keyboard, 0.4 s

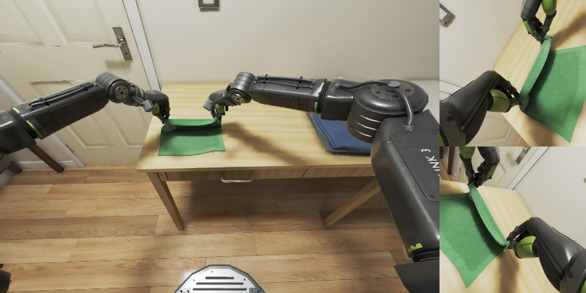R -7 447 542, -1 99 12, -54 -11 83, 0, tips 15 53 119, 23 60 127, 4 48 122, -12 48 122, -28 50 109. L -213 446 535, -1 99 12, -56 10 -82, 0, tips 15 -40 125, 22 -54 126, 3 -48 126, -13 -47 122, -28 -49 109. Base. Head 0 49. Camera 1345, 0 75 66, 100 0 0

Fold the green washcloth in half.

R> d2 f22 s25 i3 L> d2 f21 s29 i4
